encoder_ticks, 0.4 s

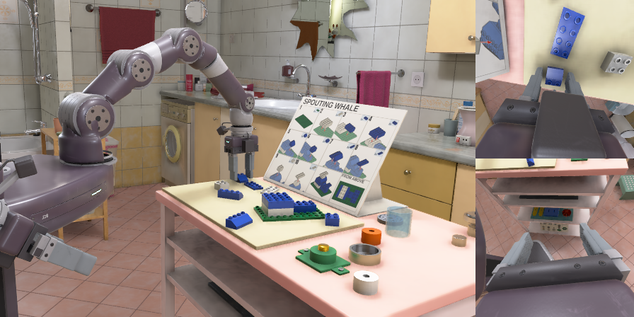R joints 56 22 16 143 66 54 -5, 274 -212 93, 42 70 -58, 87 -49 5, 94. L joints 58 48 8 77 3 47 -101, 330 599 31, 3 -2 -100, -66 -75 -1, 47. Torso joints 671. Base. Camera 692 -800 391, -25 94 -21, 96 26 2
2687,2304,2232,3671,2797,2663,1994,94,2704,2590,2139,2927,2082,2582,901,47,671,0,0,2048

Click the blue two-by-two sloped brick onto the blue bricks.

2687,2304,2232,3671,2797,2663,1994,94,2704,2589,2139,2928,2082,2583,895,20,671,0,0,2048
